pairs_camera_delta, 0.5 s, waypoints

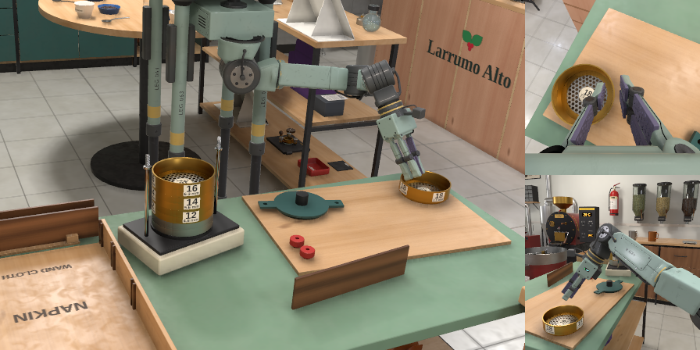R 376 -14 1771, 37 93 0, -68 27 -69, 24. Base. Camera 805, 8 -90 -42

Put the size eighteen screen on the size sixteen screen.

position x=-5 y=+45 z=+19 rotation rx=-0.3 ry=-0.2 rz=+0.3
